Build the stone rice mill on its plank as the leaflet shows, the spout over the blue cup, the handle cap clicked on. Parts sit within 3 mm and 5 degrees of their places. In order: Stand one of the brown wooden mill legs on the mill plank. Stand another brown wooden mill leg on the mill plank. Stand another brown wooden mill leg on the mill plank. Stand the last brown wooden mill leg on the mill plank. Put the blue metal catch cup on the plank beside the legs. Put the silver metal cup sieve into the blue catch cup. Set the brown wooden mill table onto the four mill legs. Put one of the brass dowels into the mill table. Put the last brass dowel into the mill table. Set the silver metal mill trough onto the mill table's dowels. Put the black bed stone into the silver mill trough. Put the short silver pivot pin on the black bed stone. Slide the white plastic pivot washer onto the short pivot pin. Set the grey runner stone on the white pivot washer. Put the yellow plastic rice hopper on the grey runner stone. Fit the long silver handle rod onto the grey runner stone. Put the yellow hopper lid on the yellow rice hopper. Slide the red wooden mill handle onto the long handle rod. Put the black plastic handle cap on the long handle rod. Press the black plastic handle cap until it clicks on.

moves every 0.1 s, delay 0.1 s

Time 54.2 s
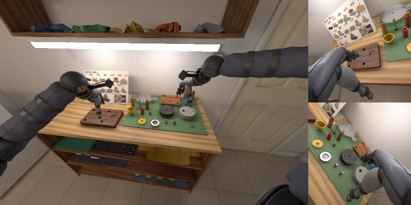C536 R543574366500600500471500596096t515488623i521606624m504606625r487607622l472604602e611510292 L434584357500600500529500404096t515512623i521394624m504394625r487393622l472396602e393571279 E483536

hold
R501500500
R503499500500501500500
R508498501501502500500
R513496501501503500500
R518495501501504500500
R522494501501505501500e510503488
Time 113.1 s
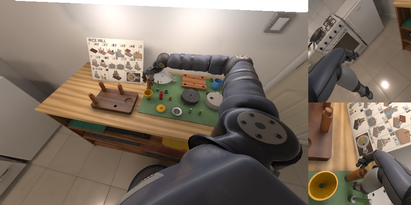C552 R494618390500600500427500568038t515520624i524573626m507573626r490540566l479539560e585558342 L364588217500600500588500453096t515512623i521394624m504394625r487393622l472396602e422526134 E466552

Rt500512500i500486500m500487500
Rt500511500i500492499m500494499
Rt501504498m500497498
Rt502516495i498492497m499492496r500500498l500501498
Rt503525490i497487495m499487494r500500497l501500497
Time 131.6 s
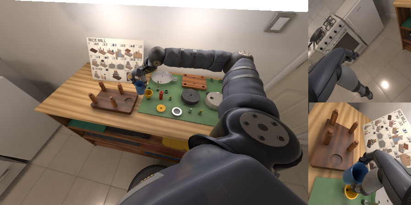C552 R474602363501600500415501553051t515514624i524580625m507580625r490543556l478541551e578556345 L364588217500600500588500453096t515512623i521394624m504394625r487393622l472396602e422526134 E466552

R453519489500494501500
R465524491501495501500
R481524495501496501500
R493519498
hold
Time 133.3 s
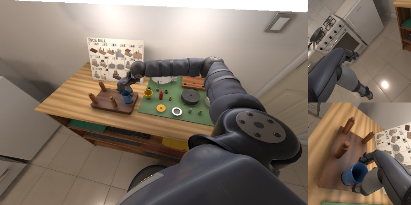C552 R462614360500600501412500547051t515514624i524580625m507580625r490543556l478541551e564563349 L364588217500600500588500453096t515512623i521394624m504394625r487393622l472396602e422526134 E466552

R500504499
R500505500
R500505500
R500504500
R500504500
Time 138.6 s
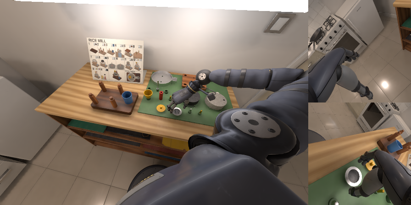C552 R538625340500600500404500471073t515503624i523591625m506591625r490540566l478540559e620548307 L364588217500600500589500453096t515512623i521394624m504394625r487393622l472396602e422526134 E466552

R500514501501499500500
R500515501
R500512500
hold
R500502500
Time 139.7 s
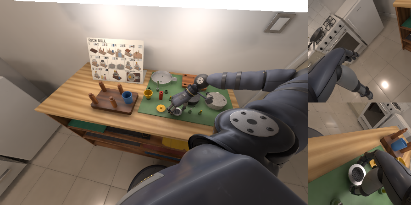C552 R538631340500600501405500470055t515511624i523581625m506582625r490540566l478540559e619549309 L364588217500600500588500453096t515512623i521394624m504394625r487393622l472396602e422526134 E466552

Rt500502500i500501500m500501500
Rt500504500i500501500r500500497l501500498
Rt500505500
Rt501506500i500496500m500497500r500500497l501500497
Rr500500497
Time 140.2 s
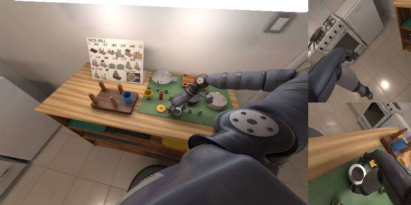C552 R538631340500600501405500470055t515512625i524582625m506583626r490540563l479540556e619549309 L364588217500600500588500453096t515512623i521394624m504394625r487393622l472396602e422526134 E466552

Rm500496499l500500498
Rr500501498l500500498
R500498500r500501498l500501498
R499489500
R496479501500501500500
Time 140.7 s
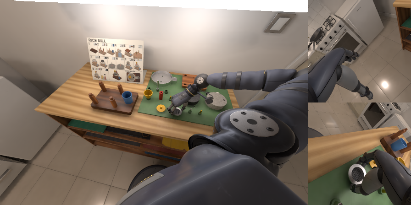C552 R538628340500600501405500470054t516512625i524581626m506582625r490541560l479541554e619549309 L364588217500600500588500453096t515512623i521394624m504394625r487393622l472396602e422526134 E466552

R485471504500502500500
R472468507500503500500
R460473510500504500500
R453481512500505500500
R449486513500505500500
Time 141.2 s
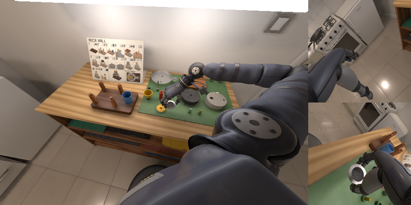C552 R520615345500600501403500477054t516512625i524581626m506582625r490541559l479541554e614552317 L364588217500600500588500453096t515512623i521394624m504394625r487393622l472396602e422526134 E466552

R448488513500505500500
R448489513500505500500
R448490513500505500500
R448490513500505501500e460504531
R448490513501505501500
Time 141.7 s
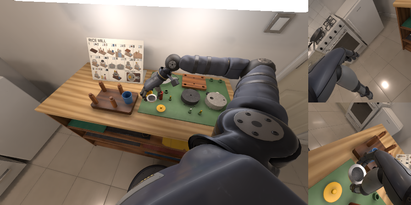C552 R492609352500600500401500486054t516512625i524581626m506582625r490541559l479541554e594557337 L364588217500600500588500453096t515512623i521394624m504394625r487393622l472396602e422526134 E466552

R448490513501505500500
R448490512500505500500
R450491512501505501500
R454494512501505501500
R466501509
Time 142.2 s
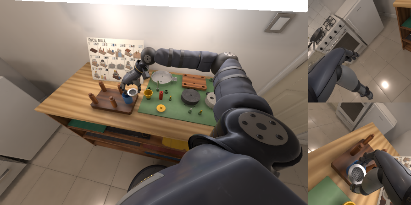C552 R467605358501600500400501494054t516512625i524581626m506582625r490541559l479541554e569558348 L364588217500600500589500453096t515512623i521394624m504394625r487393622l472396602e422526134 E466552

R479507505500502500500
R491507502
R498503501501501501500
R501500500
hold
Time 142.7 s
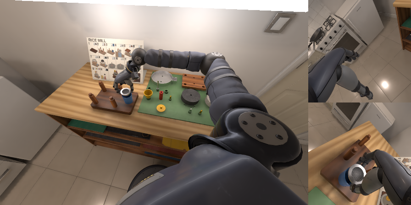C552 R462607359500600500400500496054t516512625i524581626m506582625r490541559l479541554e564559349 L364588217500600500588500453096t515512623i521394624m504394625r487393622l472396602e422526134 E466552

hold
Rt499506499m500498500r499501499
hold
R501501500499500499500
R501503500498500499500
R500504500498500499500
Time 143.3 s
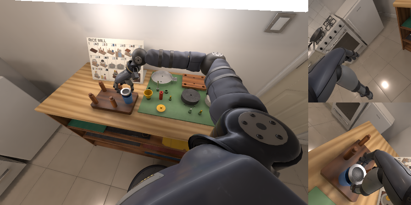C552 R462607360501600500400501496054t514512624i524581626m506582625r490542559l479541554e564559349 L364588217500600500588500453096t515512623i521394624m504394625r487393622l472396602e422526134 E466552

R500504499498500499500
R500504499t502506500i499496500
R501504500
R501504501
R500505501
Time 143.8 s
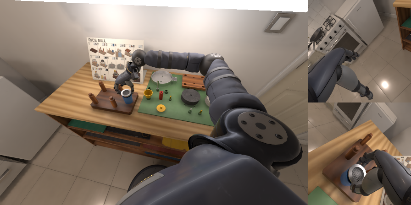C552 R462610359502600497400502496054t516512624i524581626m506582625r490542559l479541554e563560349 L364588217500600500588500453096t515512623i521394624m504394625r487393622l472396602e422526134 E466552

R500505500
R500504500
R500504500
R500505500
R500504499
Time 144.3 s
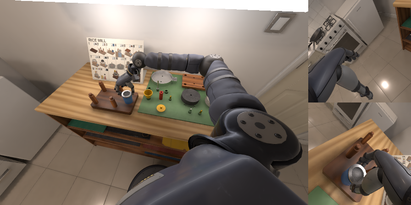C552 R462612359502600498400502496054t516512624i524581626m506582625r490542559l479541554e563561349 L364588217500600500588500453096t515512623i521394624m504394625r487393622l472396602e422526134 E466552

R500503500
R500502500
hold
Rt499506500
hold
Rt499504500i499497500m500498500
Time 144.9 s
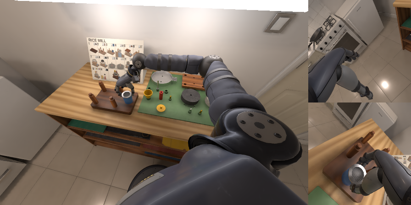C552 R462613359502600498400502496055t515512625i523581626m506582625r490542559l479541554e563562349 L364588217500600500588500453096t515512623i521394624m504394625r487393622l472396602e422526134 E466552

R501501500t500502500i500499500m500499500
Rt501499500i500501500m500501500
Rt501498500i500502500m500502500
Rt500497500i500504500m500504500
R500500500t500496500i500505500m500505500
Rt500495500i500505500r500500502l500499502
Rt499496500r500500503l500498503
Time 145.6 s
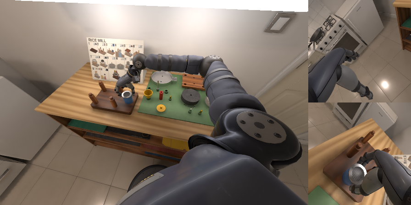C552 R462614359502600497400502496063t516508625i523586626m506587625r490542559l479541554e563562349 L364588217500600500588500453096t515512623i521394624m504394625r487393622l472396602e422526134 E466552

R500499500m500501500r500500504
R500493500l501499503e499493501
R500487500r500500502
R500486500r500500502
R500489500l500500501
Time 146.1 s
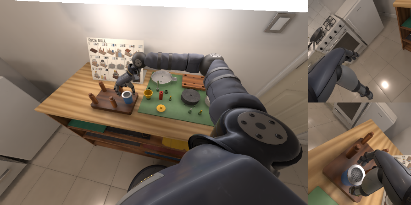C552 R462610359502600498400502496068t515505625i523588626m507588625r490541564l479539558e563559349 L364588217500600500589500453096t515512623i521394624m504394625r487393622l472396602e422526134 E466552

R500494500l500500501
Rr500499501
hold
Rr500499501
hold
Rt500499500i499503500m499495499
Rt500493500i497509500m498478490
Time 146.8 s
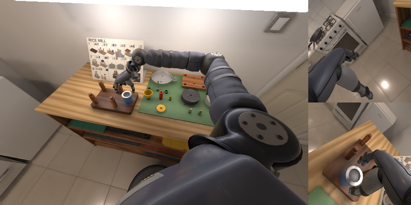C552 R462608359502600498400502496068t515505625i523589626m506587625r490540566l478539559e563559349 L364588217500600500588500453096t515512623i521394624m504394625r487393622l472396602e422526134 E466552

Rt500487499i494513499m499463472
Rt500486499i494513498m500464460
Rt500490498i495508498m502480462
Rt500495499m501493478
hold
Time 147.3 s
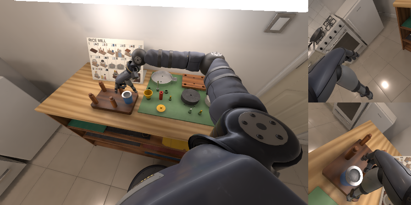C552 R462608359502600498400502496072t515488623i516605624m506544577r490540566l478539559e563559349 L364588217500600500588500453096t515512623i521394624m504394625r487393622l472396602e422526134 E466552

Rm500500497
hold
Rm500500499 Li499500500m500504500
Li498500500m500524497r500516501l500505502
Li496500500m501550480r500544493l502529507
Li495500500m502554456r502562465l506558491
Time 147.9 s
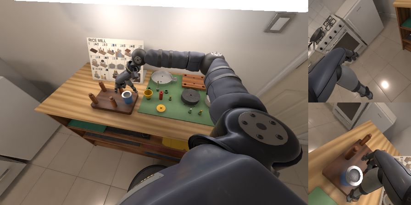C552 R462608359502600498400502496072t515488623i515605624m506544574r490540566l478539559e563559349 L364588217500600500588500453094t515512623i520394624m504411624r487404623l472400604e422526134 E466552

Lm502533457r503547448l507558463
Lm501512475r502518458l505531455
Lr501503482l501506468
Lm500501495l500500490
R500499501t500502501i500494502 Lr500500498l501500498
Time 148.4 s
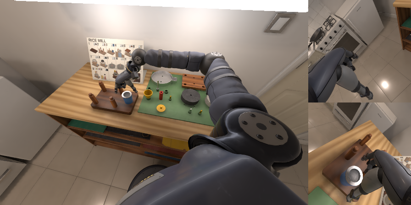C552 R462608359502600498400502496072t515488623i515605624m506544574r490540566l478539559e563559349 L364588217500600500589500453071t515512623i515396624m506457579r490460571l479461563e422526134 E466552

R500495508501502500500t500511502i500484502 Lr500500496l500500497
R499489518503504500500t500512501 Lr500500498l500500498
R498484529505506500500t500513501i500490500 Lr500500498l500500498
R498480537506508501500i500499499
R498478541507509500500i500497500
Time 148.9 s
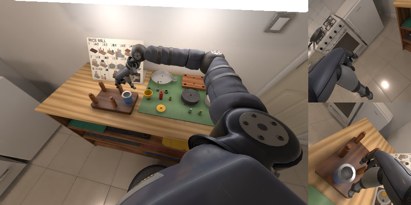C552 R461602371501600503400501505048t515504626i515589626m506544574r490540566l478539559e562556350 L364588217500600500588500453071t515512623i515396624m506456574r490460567l479461560e422526134 E466552

R498478542507510500500t500503498 Lr500500499
R498483541507510499500t500501500i500493500e489488502
R498490540507509499500t500499500i499500500e487490502
R498501530506507499500t500504500i500497500
R499511517504504500500t501518499i501486499m500500497r500500498l501501498
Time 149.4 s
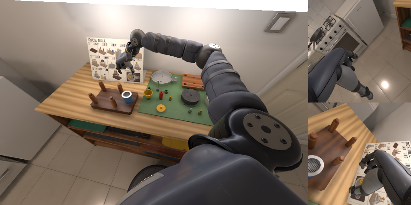C552 R461594391504599514402501520045t515505625i515585626m506544574r490540566l478539559e555552351 L364588217500600500588500453071t515512623i515396624m506456574r490460566l479461560e422526134 E466552

R499512506502502500500t500502500i500501500m501500500r500500501l500501501
Rt500497500m500500501r500500501l500500501
hold
hold
hold
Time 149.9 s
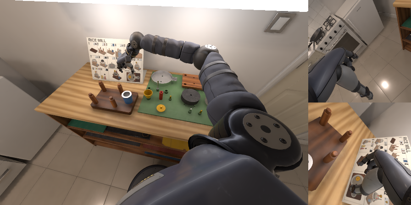C552 R460598394504599516403501523042t515508625i515586626m506544574r490540566l478539560e555553351 L364588217500600500589500453071t515512623i515396624m506456574r490460566l479461560e422526134 E466552

B500500504
B500500514
B500500526
B500500537
R498499499 L499501498 B500500547
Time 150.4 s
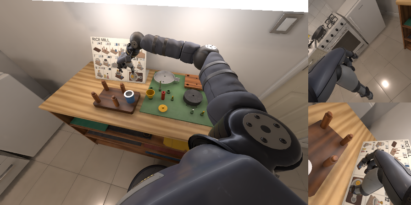C552 R460598394504599516403501523042t515508625i515586626m506544574r490540566l478539560e555553351 L364588217500600500588500453071t515512623i515396624m506456574r490460566l479461560e422526134 E466552

L500500498 B500500557
R499500499 B500500565
B500500571
L500500499 B500500575
B500500578
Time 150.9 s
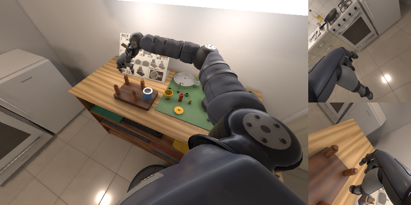C552 R460598393504599516403501523042t515508625i515586626m506544575r490540566l478539560e551553352 L364588216500600500588500453071t515512623i515396624m506456574r490460566l479461560e425526131 E466552

L500500499 B500500580
R500499500 B500500579
B500500577
B500500573
B500500567
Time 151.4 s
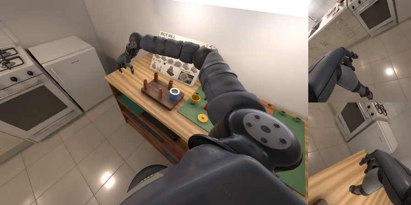C552 R460598393505599516403501523042t515508625i515586626m506544575r490540566l478539560e554553351 L364588216500600500588500453071t515512623i515396624m506456574r490460566l479461560e423526134 E466552

B500500560
B500500551
B500500541
R502500500 L500500501 B500500530
L500500502 B500500520
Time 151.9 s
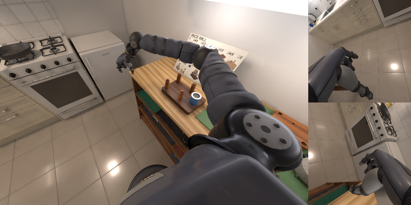C552 R460598393505599516403501523042t515508625i515586626m506544575r490540566l478539560e554553352 L364588216500600500588500453071t515512623i515396624m506456574r490460566l479461560e424526133 E466552

R502501501 B499500508
L501499502 B491500501
R502500501 L501499501 B476500499
B461500500
B452500500
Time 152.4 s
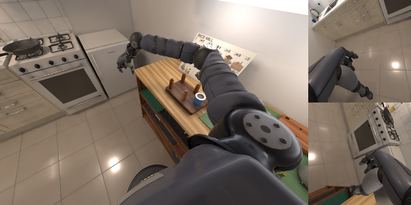C552 R461599393505599515403501523042t515508625i515586626m506544575r490540566l478539560e558553347 L364588216501600499588499453071t515512623i515396624m506456574r490460566l479461560e425526130 E466552

B449500500
R500499499 B454500500
B466500500
B483500500
B495500497
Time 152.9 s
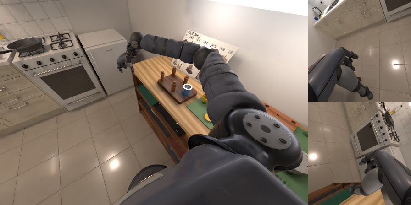C552 R460597394504599517403500523042t515508625i515586626m506544575r490540566l478539560e554553352 L364587217500600500589500453071t515512623i515396624m506456574r490460566l479461560e422526135 E466552

B500500491
B501500483
B501500474
R503498499 L502499499 B500500466
B500500459
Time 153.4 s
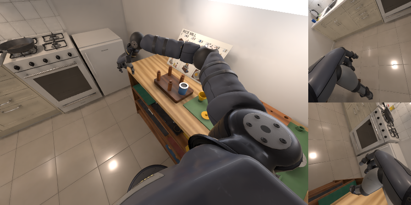C552 R460598394505599516403501523042t515508625i515586626m506544575r490540566l478539560e557553350 L364588217500600500588500453071t515512623i515396624m506456574r490460566l479461560e421526136 E466552

L500500502 B500500452
R500501501 B500500446
B500500439
R502500500 B500500434
B500500429
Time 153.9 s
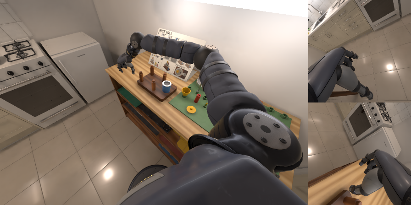C552 R461598394505599516403501523042t515508625i515586626m506544575r490540566l478539560e555553351 L364588217500600500588500453071t515512623i515396624m506456574r490460566l479461560e422526134 E466552

B500500425
L500500501 B500500421
B500500419
B500500417
R501499500 B500500415
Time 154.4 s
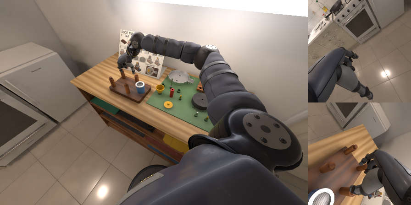C552 R461598394504599516403501523042t515508625i515586626m506544575r490540566l478539560e556553351 L364588217500600500588500453071t515512623i515396624m506456574r490460566l479461560e422526134 E466552

B500500415
B500500416
B500500417
B500500419
B500500422
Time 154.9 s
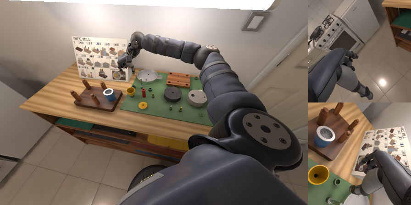C552 R461598394504599516403501523042t515508625i515586626m506544575r490540566l478539560e559553349 L364588217500600500588500453071t515512623i515396624m506456574r490460566l479461560e419526137 E466552

B500500426
B500500431
B500500436
R499500499 L500500499 B500500441
B500500448
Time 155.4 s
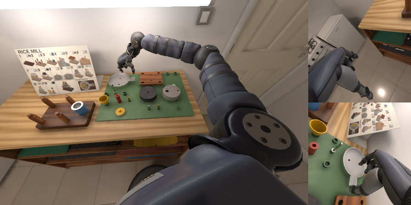C552 R461598394504599516403501523042t515508625i515586626m506544575r490540566l478539560e558553350 L364588217500600500588500453071t515512623i515396624m506456574r490460566l479461560e420526136 E466552

B500500455
L500500499 B500500462
B500500469
R499500500 L500500499 B500500478
B500500486
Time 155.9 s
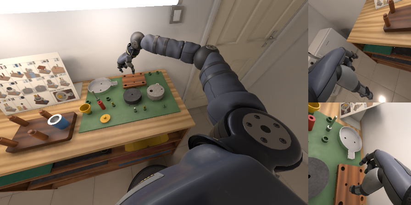C552 R461598394504599516403501523042t515508625i515586626m506544575r490540566l478539560e556553351 L364588217500600500588500453071t515512623i515396624m506456574r490460566l479461560e421526135 E466552

R498500499 L500500498
hold
hold
hold
hold
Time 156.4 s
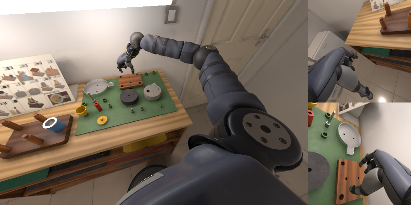C552 R460598394504599516403501523042t515508625i515586626m506544575r490540566l478539560e555553351 L364588217500600500588500453071t515512623i515396624m506456574r490460566l479461560e422526134 E466552

R503505512502503500500 L502502514501500500500t500497501i500503501
R507511525504505499500 L504504528502500499500t500489501i500512501
R510517538505507498500 L505506540502500498500t500489501i500512501
R510519545506509498500 L506507546503500498500t500487500i500511499
R512521548507510498500 L508508550504501498500t500490500i500503500
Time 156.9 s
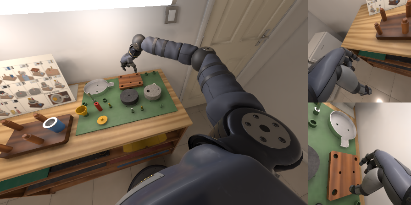C552 R465605411509597523406501534042t515508625i515586626m506544575r490540566l478539560e552556351 L367590235503600504588499453049t515498624i515411625m506456574r490460566l479461560e408531141 E466552

R512522547507510498500 L510508551504501499500t500495500i500504500
R511525543507510498500 L511507551504500499500t500496500i500505500
R509528538507509498500 L512508552504500498500t500490500i500513500m500500498r500500498l500499498
R506527526505506498500 L512508553504500498500t500496500i500503500m500500499r500500499l500499500
R503523513503504499500 L513508553503500498500t500501500i500496500m500500501r500500501l500500501
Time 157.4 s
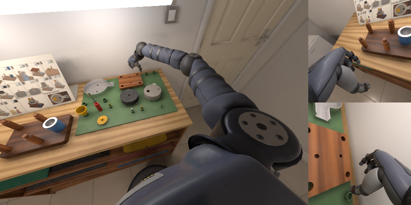C552 R470617429517594530412500547042t515508625i515586626m506544575r490540566l478539560e541562350 L373594260506599510588500453035t515488624i515421626m506456573r490460565l479461558e384548162 E466552

R502513505502502499500 L515508552504500498500m500500501r500500501
L516508551504500498500e479534555
Re499497501 L517508550504500499500
L518507551504501499500
R500500500 L519508551504501498500
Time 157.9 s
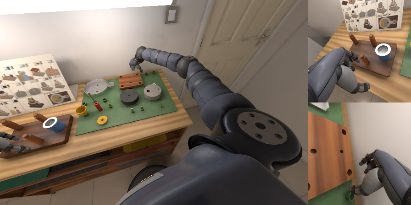C552 R470621431518593531413500549042t515508625i515586626m506544575r490540566l478539560e540563350 L381598288509598517588500453042t515492624i515414626m506456574r490460566l479461560e373566192 E466552

L519509550504500498500
L520509550504500498500
L521508549504500498500
L522508549505500499500
L523508548505500499500e512512546
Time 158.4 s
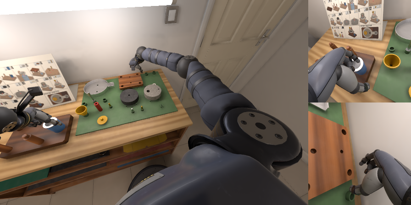C552 R470621430518593531413500549042t515508625i515586626m506544575r490540566l478539560e540563350 L394604318514596524588500452042t515492624i515414626m506456574r490460566l479461560e376577220 E466552

L525508548504500498500e513508544
L525508547504501498500
L526508547504501498500
L527508546505500498500
L528508546505500498500
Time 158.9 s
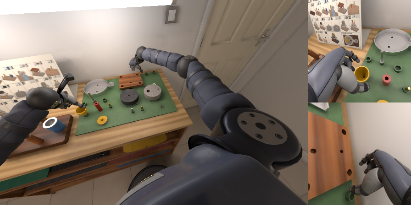C552 R470621430518593531413500549042t515508625i515586626m506544575r490540566l478539560e540563350 L408608343518593531587499452042t515492624i515414626m506456574r490460566l479461560e386582243 E466552

L528508545504500498500e525504537
L529508545504500498500e527501536
L530508545505500498500e529501535
L531508544505500498500
L531508543504500498500
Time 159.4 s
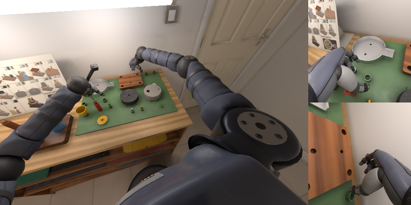C552 R470621430518593531413500549042t515508625i515586626m506544575r490540566l478539560e540563350 L422612365521591537587499451042t515492624i515414626m506456574r490460566l479461560e401583262 E466552

L532508542504500498500
L533508541504500498500e538492530
L532509540505500499500e536483529
L530510537505500499500e535478527
L521513527e528483518
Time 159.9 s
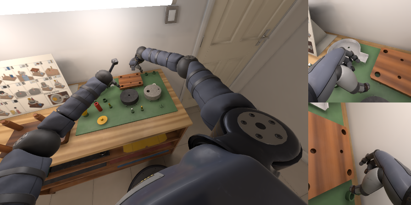C552 R470621430518593531413500549042t515508625i515586626m506544575r490540566l478539560e539563350 L442618389524587543587500451042t515492624i515414626m506456574r490460566l479461560e421577278 E466552

L512513516502500499500e519491511
L504509506e508497504
hold
hold
hold
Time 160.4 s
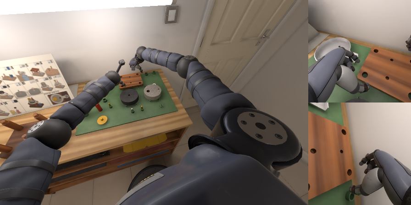C552 R470621431518593531413500549042t515508625i515586626m506544575r490540566l478539560e540563350 L444620391525586544587500451042t515492624i515414626m506456574r490460566l479461560e427575281 E466552

R500500500
hold
R500506500 L500506500
R500516500 L499517501500499499500e505501501
R500521500500501501500 L500522502e507500502
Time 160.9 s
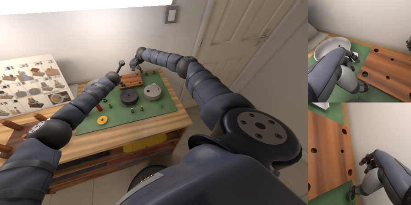C552 R470624431518593531413500549042t515508625i515586626m506544575r490540566l478539560e539564350 L443624392525586544587500451042t515492624i515414626m506456574r490460566l479461560e427575282 E466552

R500519501 L499519501
R499512500 L500512500
L500505499
hold
hold
